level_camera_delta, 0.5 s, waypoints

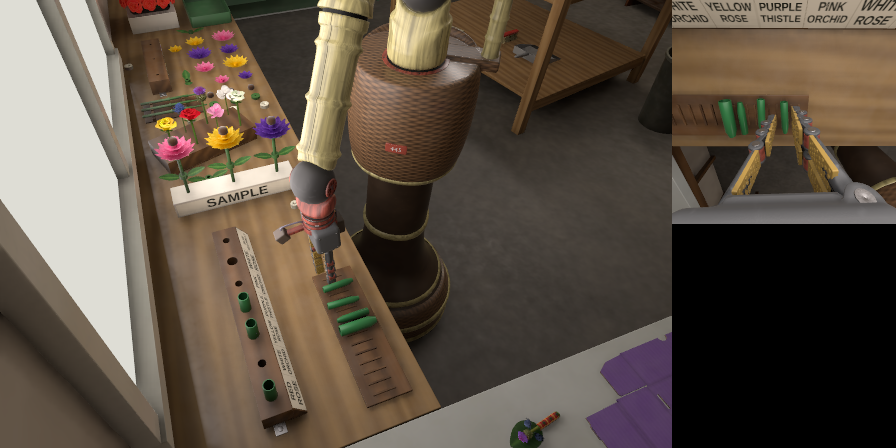R -18 838 639, 8 100 4, -40 0 92, 25. Base. Camera 1772, 0 73 68, 100 0 0

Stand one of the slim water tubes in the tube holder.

R500510499500500500500
